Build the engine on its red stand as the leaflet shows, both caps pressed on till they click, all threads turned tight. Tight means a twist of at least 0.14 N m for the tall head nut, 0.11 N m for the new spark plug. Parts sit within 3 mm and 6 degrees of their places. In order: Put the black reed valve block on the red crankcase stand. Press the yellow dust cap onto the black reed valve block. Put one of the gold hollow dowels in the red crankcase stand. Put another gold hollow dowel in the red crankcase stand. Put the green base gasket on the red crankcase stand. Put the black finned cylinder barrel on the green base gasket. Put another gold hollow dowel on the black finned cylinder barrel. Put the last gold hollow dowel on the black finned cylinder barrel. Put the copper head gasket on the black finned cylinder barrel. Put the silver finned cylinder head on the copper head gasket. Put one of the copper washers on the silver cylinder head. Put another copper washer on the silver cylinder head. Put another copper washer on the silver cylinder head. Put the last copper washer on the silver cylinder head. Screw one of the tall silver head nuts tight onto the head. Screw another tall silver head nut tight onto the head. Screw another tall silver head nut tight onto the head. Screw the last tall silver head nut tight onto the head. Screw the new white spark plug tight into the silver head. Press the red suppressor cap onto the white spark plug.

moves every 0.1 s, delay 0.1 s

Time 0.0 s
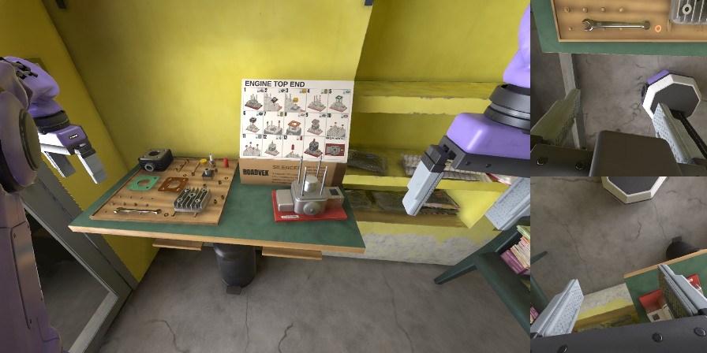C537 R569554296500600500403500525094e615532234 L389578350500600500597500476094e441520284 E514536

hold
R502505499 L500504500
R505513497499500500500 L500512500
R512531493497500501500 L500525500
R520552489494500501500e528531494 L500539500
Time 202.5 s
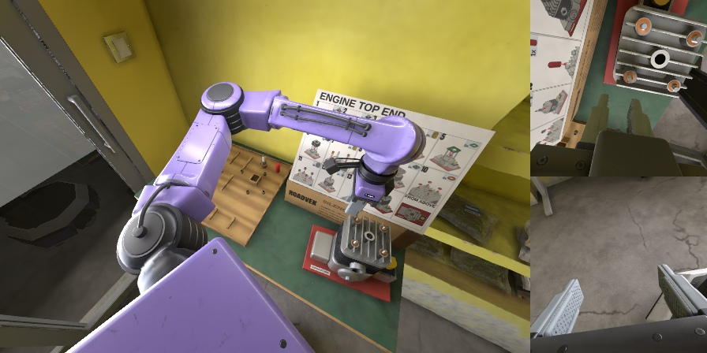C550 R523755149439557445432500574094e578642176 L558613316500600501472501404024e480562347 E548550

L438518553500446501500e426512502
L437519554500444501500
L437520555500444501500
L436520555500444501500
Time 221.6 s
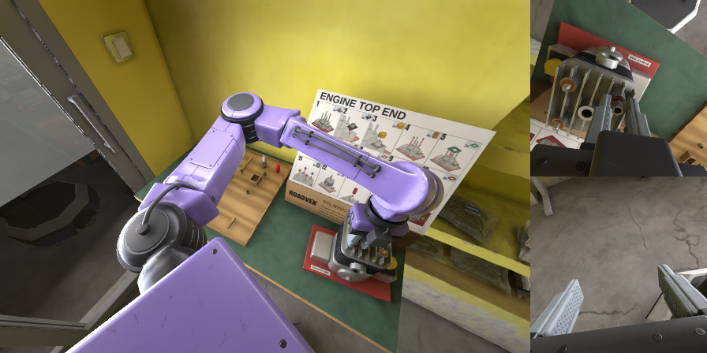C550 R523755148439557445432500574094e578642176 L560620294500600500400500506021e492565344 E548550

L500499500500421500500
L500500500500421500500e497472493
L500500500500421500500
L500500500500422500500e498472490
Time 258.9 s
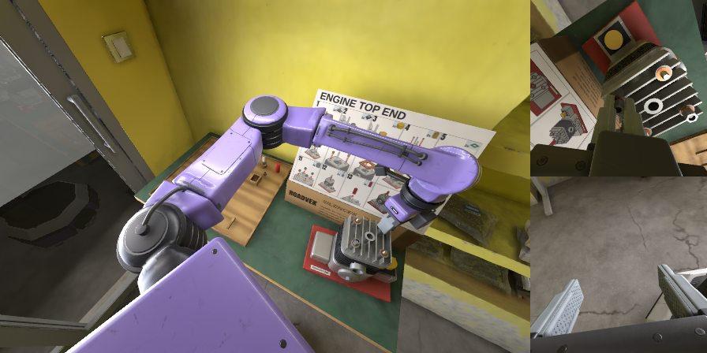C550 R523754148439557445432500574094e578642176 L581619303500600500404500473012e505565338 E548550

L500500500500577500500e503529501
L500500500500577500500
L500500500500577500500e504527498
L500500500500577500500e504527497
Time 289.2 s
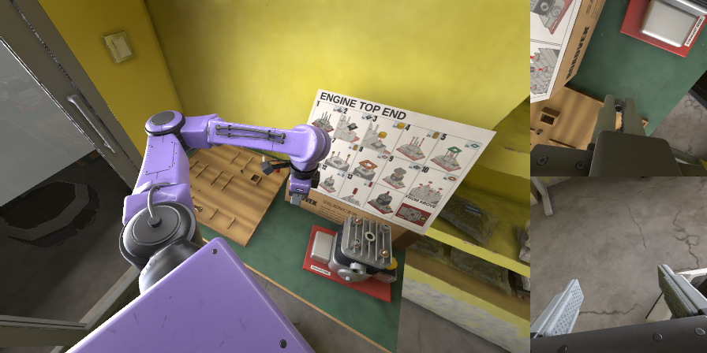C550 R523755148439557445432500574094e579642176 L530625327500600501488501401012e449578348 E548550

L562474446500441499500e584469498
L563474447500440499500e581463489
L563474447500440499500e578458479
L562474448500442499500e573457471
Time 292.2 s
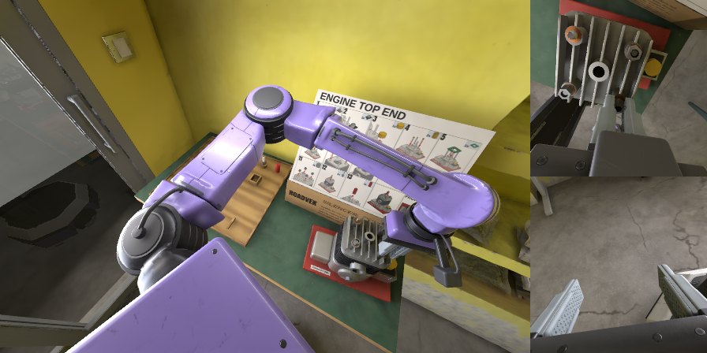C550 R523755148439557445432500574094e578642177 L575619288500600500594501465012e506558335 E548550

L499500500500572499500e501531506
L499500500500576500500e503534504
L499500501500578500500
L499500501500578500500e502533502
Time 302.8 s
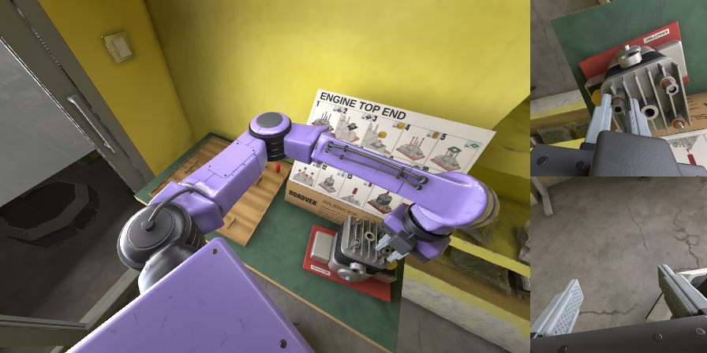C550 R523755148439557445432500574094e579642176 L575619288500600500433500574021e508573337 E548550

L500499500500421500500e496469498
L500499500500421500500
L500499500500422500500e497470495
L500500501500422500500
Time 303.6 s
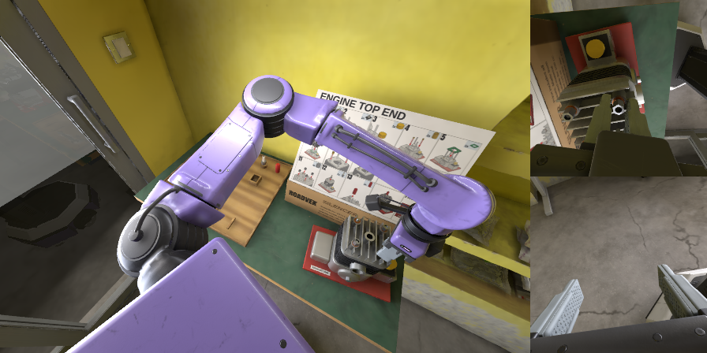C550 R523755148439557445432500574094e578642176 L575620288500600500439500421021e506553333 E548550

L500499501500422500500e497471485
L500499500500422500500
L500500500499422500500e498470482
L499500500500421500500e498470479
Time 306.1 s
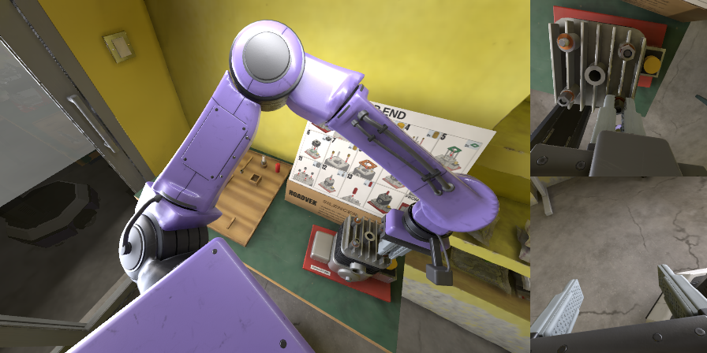C550 R523754148439557445432500574094e579642176 L575619288500600500587500452012e505531319 E548550

L499500500500577500500e501533527
L499500500500578500500
L499500500500577500500e502533521
L499500500500577500500
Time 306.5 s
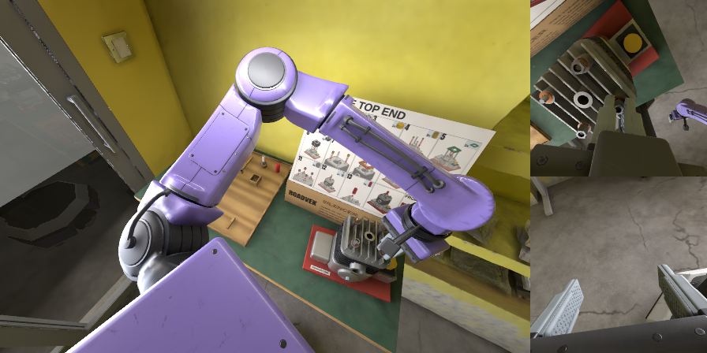C550 R523755148439557445432500574094e578642176 L575619288500600500521500402012e505540327 E548550

L499500501500577500500e502532516
L499500501500578500500e502532514
L499500501500578500500e503533512
L499500501500578500500e504534510
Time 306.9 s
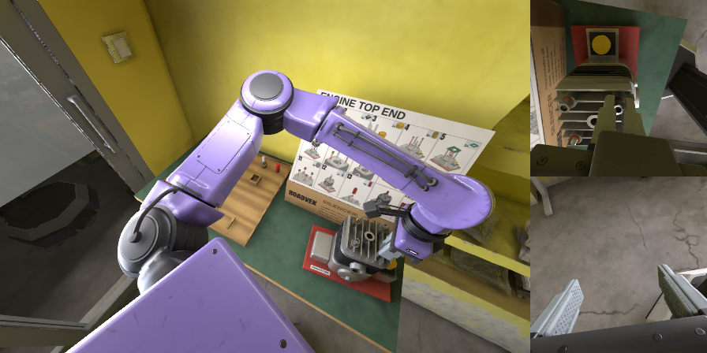C550 R523755149439557445432500574094e578642177 L575619288500600500439500421012e505551333 E548550

L499500501500578500500
L499500501501578500500e503532507
L500500501501578500500
L500500501500577499500e503531504
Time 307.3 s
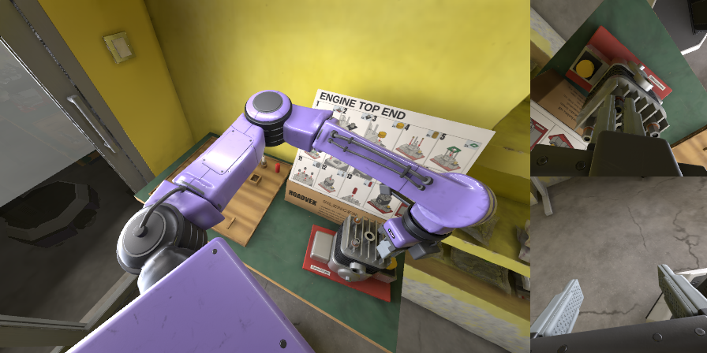C550 R523755149439557445432500574094e578642177 L575620288500600500400500495012e506561336 E548550

L500500501500577499500e504532502
L500500501500577499500
L500500501500578499500e503532501
L500500501500578499500e504532498
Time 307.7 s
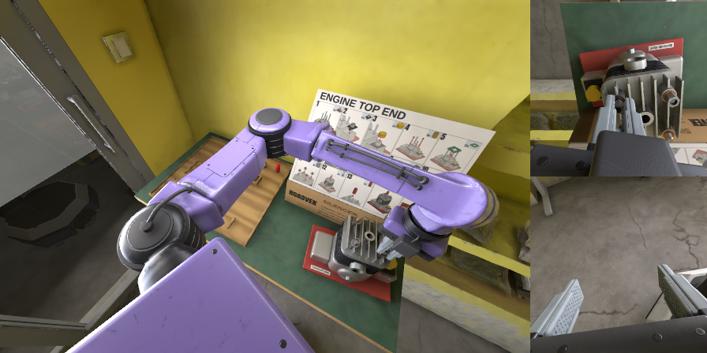C550 R523755149439557445432500574094e579642177 L575619288500600500431500572012e507571337 E548550

L500500501500578500500
L500500501500576500500e503532496
L500500501500566500500
L500500501500552500500
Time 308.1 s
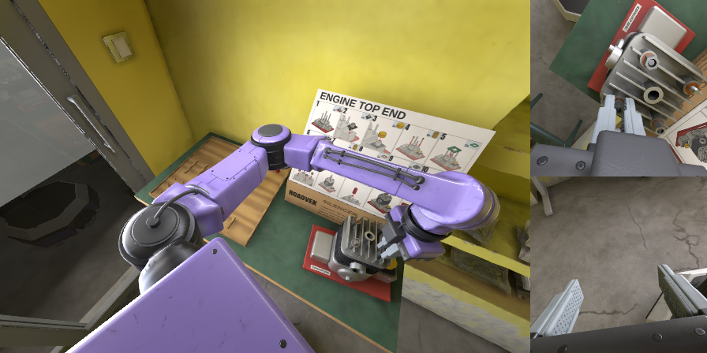C550 R523755149439557445432500574094e579642177 L575620288500600500510500600012e508580336 E548550

L500500501500533500500
L500500501500517499510
L500500500500506500509
L500500500
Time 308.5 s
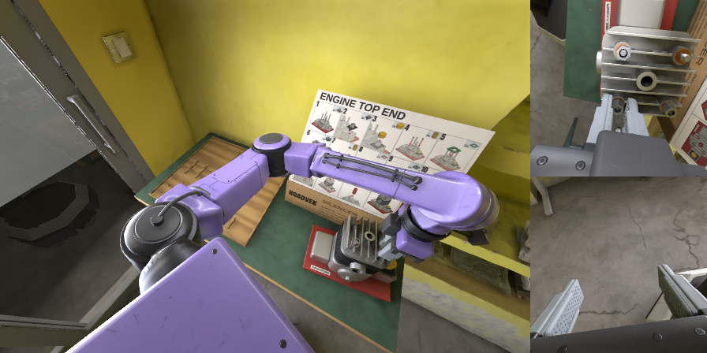C550 R523755149439557445432500574094e578642177 L575620289500600501546499589022e509586335 E548550

L500500499499500500500
L500500499499498500500
L500500499500488500500e499498501
L500500500500474500500
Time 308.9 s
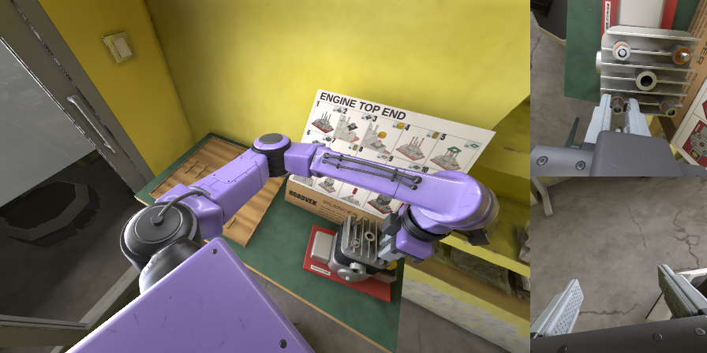C550 R523755149439557445432500574094e578642177 L575620288500600500545500589021e509586335 E548550

L500500500500455500500e499483503
L500500500500439500500
L500499500500428500500e497472504
L500499500500423500500
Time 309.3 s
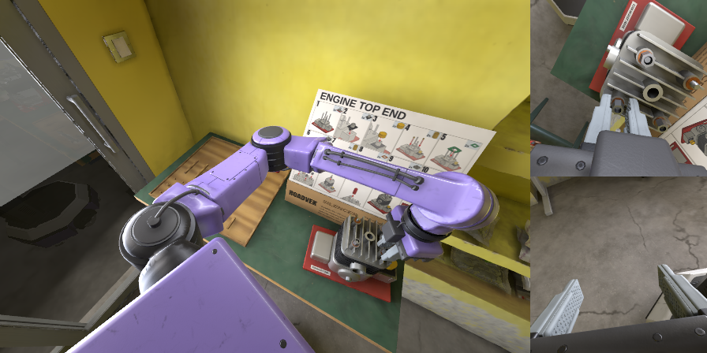C550 R523754148439557445432500574094e579642176 L575620288500600500497500600021e508581336 E548550

L500499500500422500500e495471503
L500500500500421500500
L500500500500421500500e496472500
L500500500500421500500
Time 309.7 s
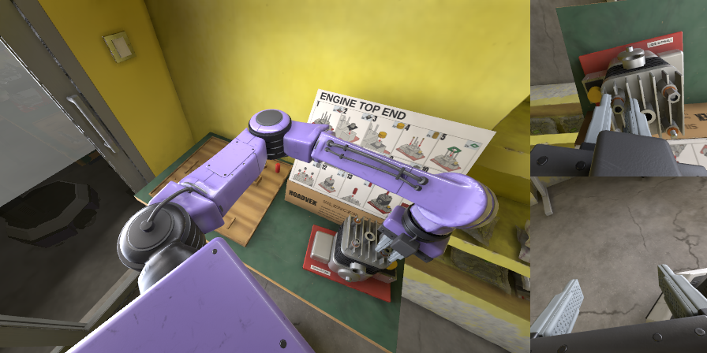C550 R523755148439557445432500574094e579642176 L575620288500600500422500562021e507572337 E548550

L500499500500422500500e496470497
L500499501500422500500
L500499500500422500500e497470494
L500499500500421500500
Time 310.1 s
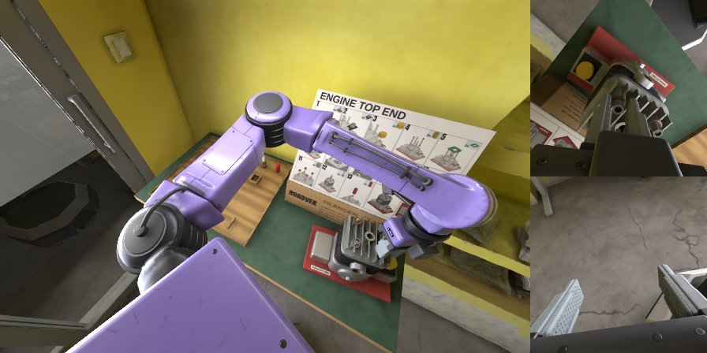C550 R523754148439557445432500574094e579642176 L575620288500600500402500480021e507561336 E548550

L500500500499421500500e497470491
L500500500500422500500e497469489
L500500500500422500500
L500499500500422500500e498469485
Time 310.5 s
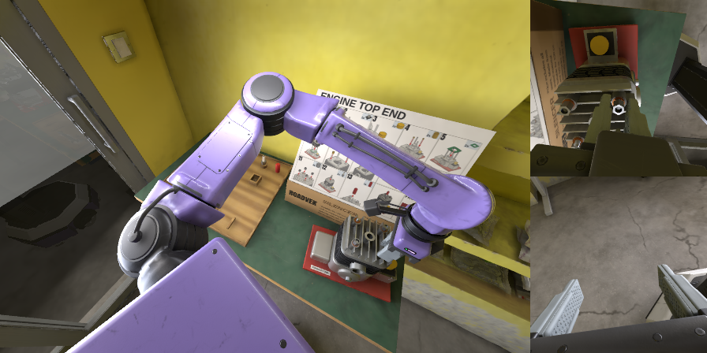C550 R523755148439557445432500574094e578642176 L575620288500600500452500412021e506551333 E548550

L500499500500421500500
L500499500500421500500e497470482
L500499501500421500500
L500500500500422500500e498471478
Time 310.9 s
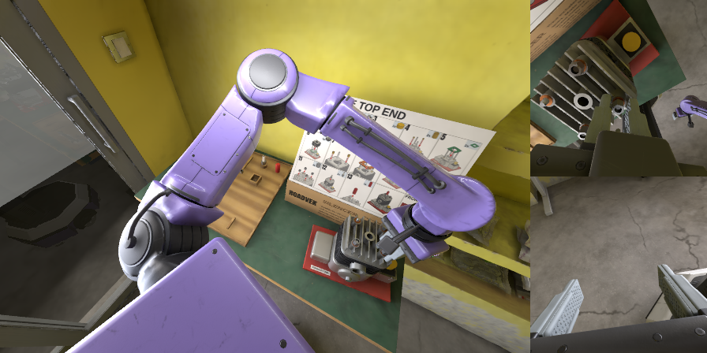C550 R523755148439557445432500574094e579642176 L575620288500600500537500407021e505541327 E548550

L500500500500422500500
L500500500500424499500e499473474
L500499501500434499500
L499499501500447499500
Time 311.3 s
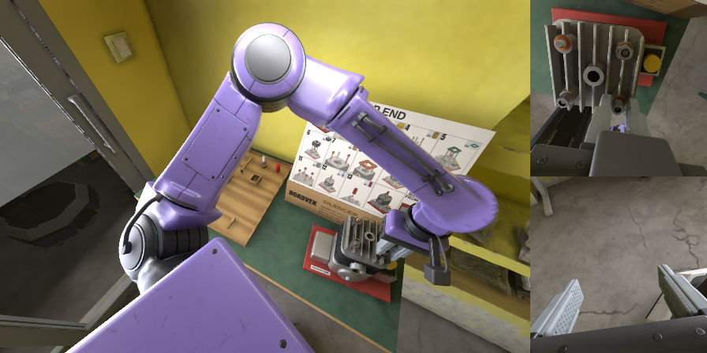C550 R523755148439557445432500574094e578642176 L575620288500600500594500467021e505531319 E548550

L500499501500467500500
L500500501500483500500
hold
hold
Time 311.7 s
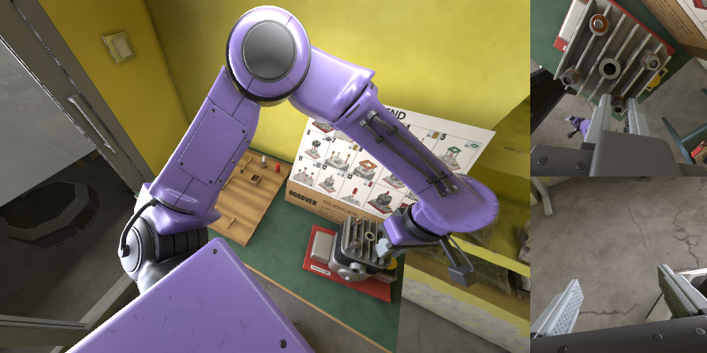C550 R523755148439557445432500574094e579642177 L575620288500600500600500504021e505526313 E548550

hold
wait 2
L500500499500500500479
hold
hold
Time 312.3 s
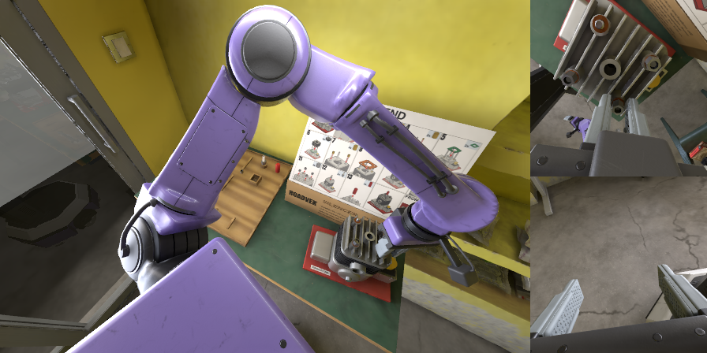C550 R523755148439557445432500574094e579642176 L575620288500600500600500505019e505526313 E548550

L500500500
L500500500500502500500
L500500500500512500500e500506508
L500500500500526500500
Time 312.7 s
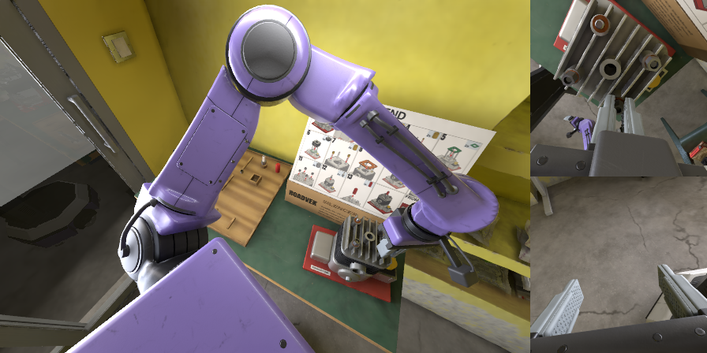C550 R523755148439557445432500574094e579642176 L575620288500600500600500504012e505526313 E548550

L500500500500545500500e500518522
L500500500500561500500
L500500500500572500500e500529529
L499500500500576500500
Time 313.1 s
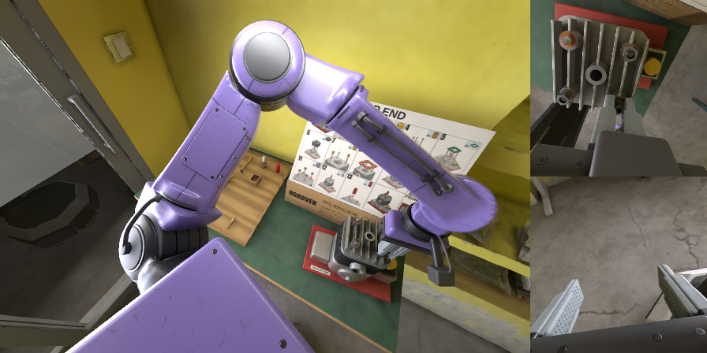C550 R523755148439557445432500574094e578642176 L575620288500600500590500455012e505531319 E548550

L499500500500578500500e501533527
L499500500500578500500
L499500500500578500500e502534522
L499500500500578500500
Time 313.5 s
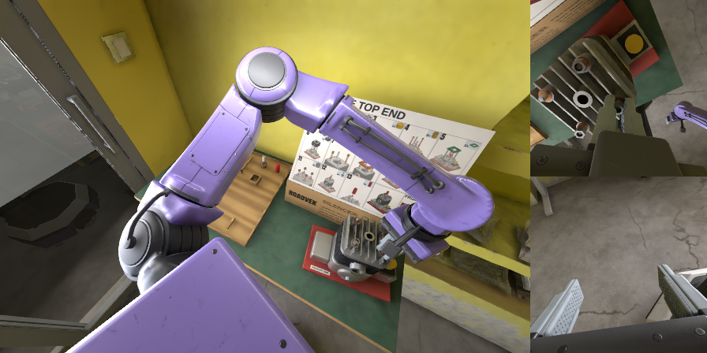C550 R523755148439557445432500574094e578642176 L575620288500600500524500403012e505540327 E548550

L499500500500578500500e502534517
L499500501500578500500
L499500501500578500500e503533512
L499500501500578500500e503533510
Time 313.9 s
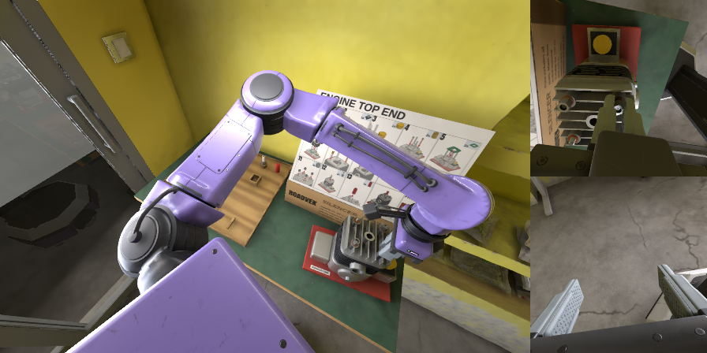C550 R523755148439557445432500574094e578642177 L575620288500600500442500419012e505551333 E548550

L499500501500578500500
L499500501501578500500e503532507
L499500502501578500500
L500500502501578500500e504534504
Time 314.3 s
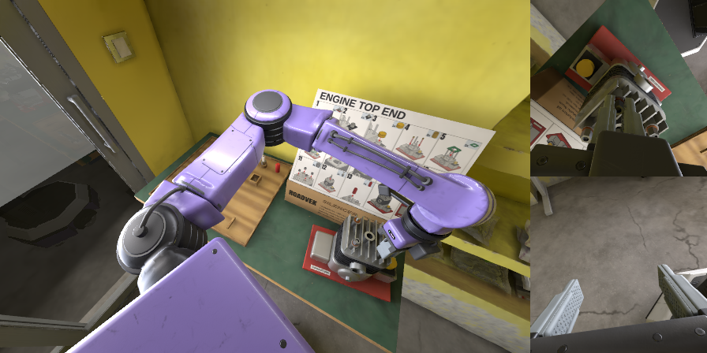C550 R523755149439557445432500574094e579642177 L575620288500600500400500492012e506561336 E548550

L500500502500579500500
L500500502500579500500e502532502
L500500501500578500500
L500500501500578499500e502532499
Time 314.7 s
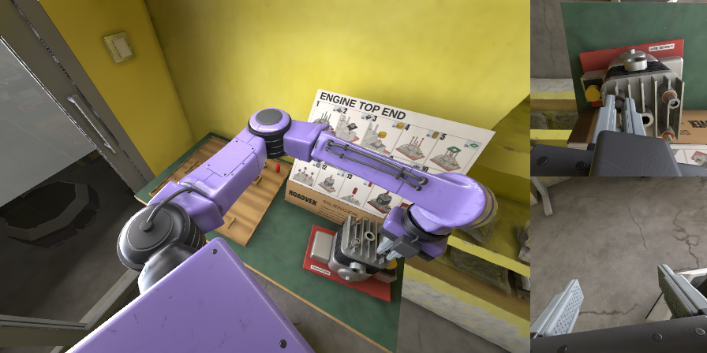C550 R523755149439557445432500574094e579642177 L575620288500600500430500571012e507571337 E548550

L500500501500578499500
L501500501500576499500e503533496
L501500501500566499500
L501500501500553499500
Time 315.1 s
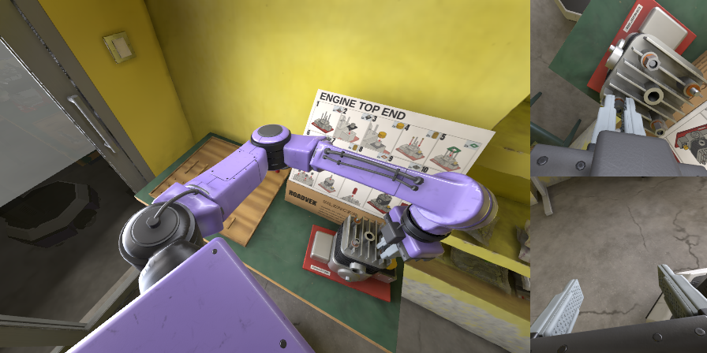C550 R523755149439557445432500574094e578642177 L575620288500600500508500600012e508581337 E548550

L501500501500533500500
L501500501500517500510
L501500500500506500509
L500500500
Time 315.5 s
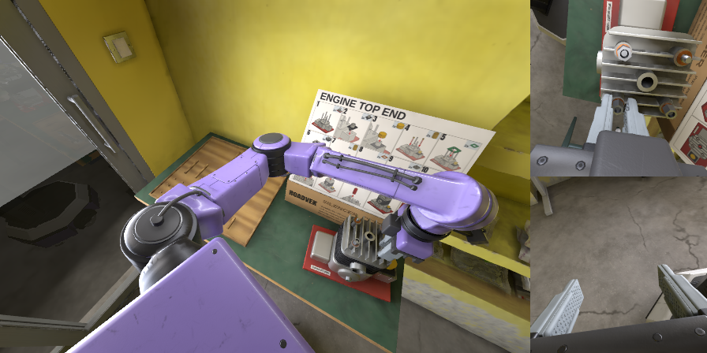C550 R523755149439557445432500574094e579642177 L575620289500600500544500590022e509586335 E548550

hold
L499500499500498500500
L500500499500488500500e499499501
L500500500500474500500
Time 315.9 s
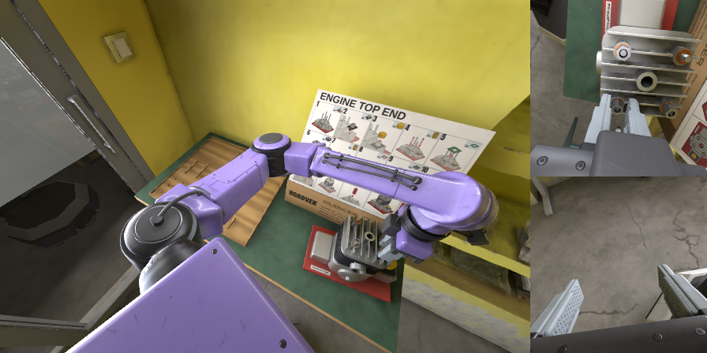C550 R523755148439557445432500574094e578642177 L575620288500600500544500590021e509586335 E548550

L500500500500455500500e497485504
L500499500500439500500
L500499500500428500500e496473505
L500499500500423500500
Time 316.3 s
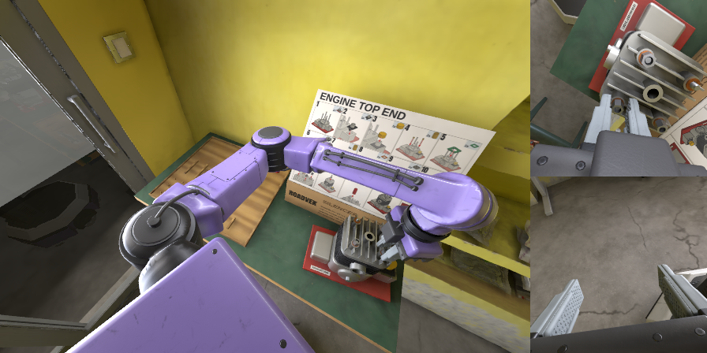C550 R523755148439557445432500574094e578642176 L575620288500600500496500600021e508582336 E548550

L500500500500422500500e495471503
L500500500500422500500
L500500500500422500500e497470499
L500499500500421500500
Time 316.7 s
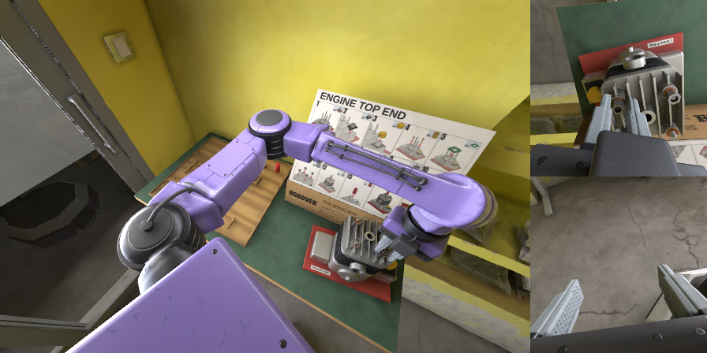C550 R523754148439557445432500574094e579642176 L575620288500600500421500562021e507572337 E548550

L500499500500421500500e497471497
L500499500500421500500
L500500500500422500500e497471494
L500500500500422500500
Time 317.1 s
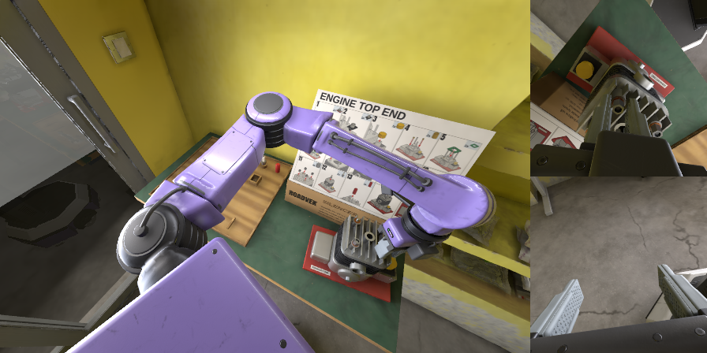C550 R523755148439557445432500574094e578642176 L575620288500600500402500479021e507562336 E548550

L500500500500422500500e497470491
L500499500500421500500
L500499500500421500500e497470488
L500499501500421500500
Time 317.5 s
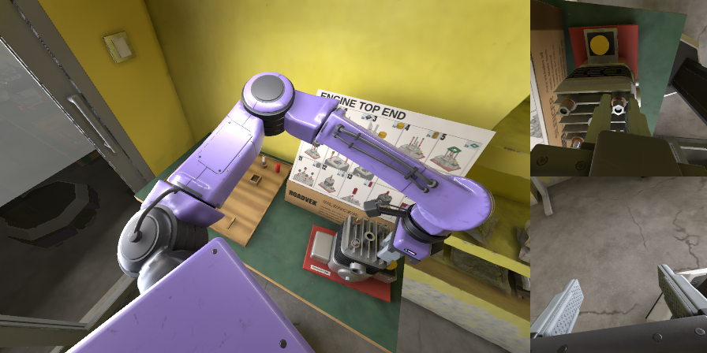C550 R523755148439557445432500574094e578642176 L575620288500600500453500412021e506551333 E548550

L500500500500422500500e498471484
L500500501500422500500
L500499500500422500500e498470480
L500499500500421499500
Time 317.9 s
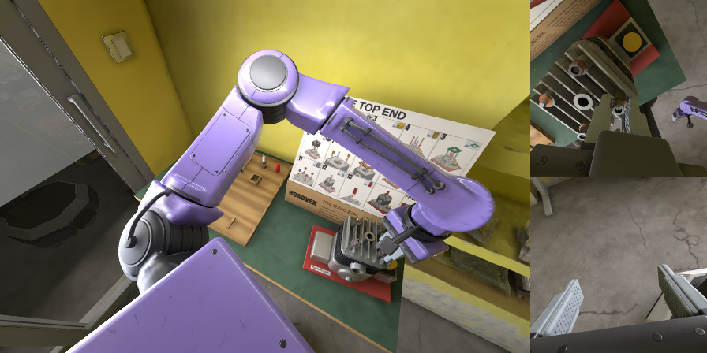C550 R523755148439557445432500574094e579642176 L575620288500600500537500407021e505541327 E548550

L500499500500421499500e498471475
L499500500500423500500
L500500500499434500500
L500499501500448500500e500482479
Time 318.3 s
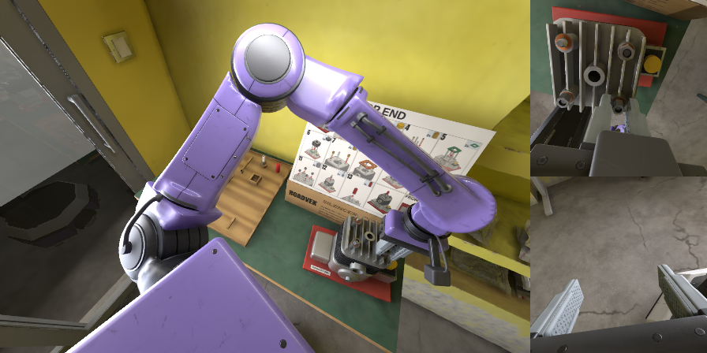C550 R523754148439557445432500574094e579642176 L575620288500600500595500469021e505532319 E548550

L500499501500467500500
hold
hold
hold
